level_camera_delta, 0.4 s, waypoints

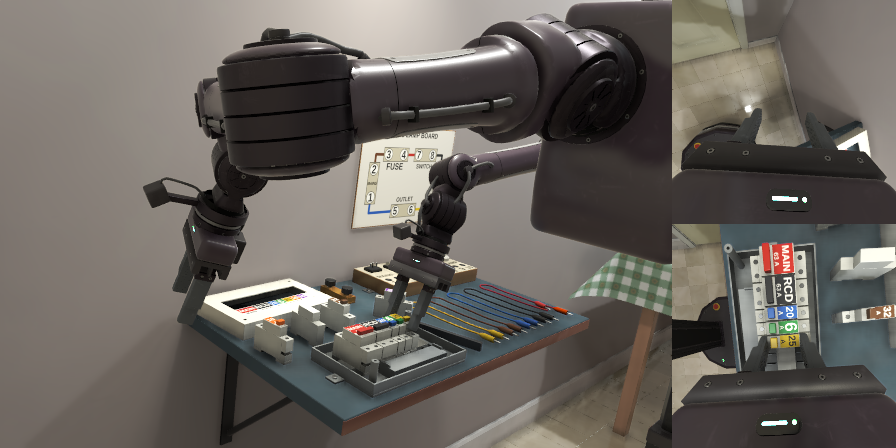R 166 387 996, -26 93 -25, -68 0 73, 43. L -174 300 756, -31 94 13, -35 -24 91, 63. Base. Camera 458, 3 22 97, 99 -12 0

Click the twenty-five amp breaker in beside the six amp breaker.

R501513501500500499514 L498501501500500500500
